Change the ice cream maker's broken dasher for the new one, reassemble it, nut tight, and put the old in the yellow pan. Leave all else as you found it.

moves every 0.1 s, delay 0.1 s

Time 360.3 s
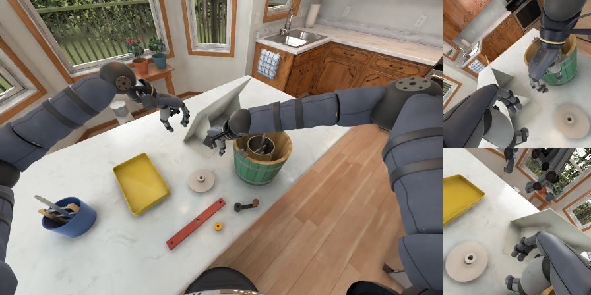C548 R491618360500600500440500580034t515522624i524571625m506571625r490540563l478540557e579542318 L456593362500600500426500433033t515477624i523429626m506429626r490460567l478461560e381567295 E498548

R541470517r500500502l500500502e530485482 L534503503
R546477519e529491482 L547505505500501500500
R548482520e530497481 L552505505
R549487520e528503482 L553505505500501500500
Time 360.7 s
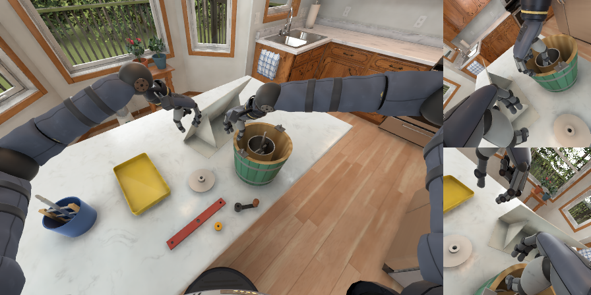C548 R509604367500600500440500580034t515522624i524571625m506571625r490540566l478539559e592535310 L468595363500600500425500433033t515477624i523429626m506429626r490460567l478461560e389567302 E498548

R549490520e524503483 L551505504
R549491520 L551505504501501500500
R549490520 L551505504
R550491520 L552505504501501500500
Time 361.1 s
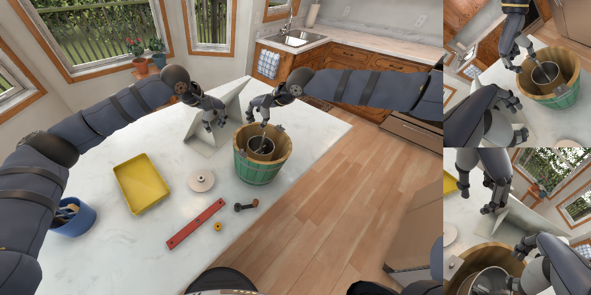C548 R530599375500600500440500580034t515522624i524571625m506571625r490540566l478539559e602537303 L491597365500600500425500434033t515477624i523429626m506429626r490460567l478461560e405568311 E498548

R550491520 L552505504500501500500
R550491520e510505491 L552505504
R549490520e506504495 L551504505501501499500
R549490520e503505498 L549504504
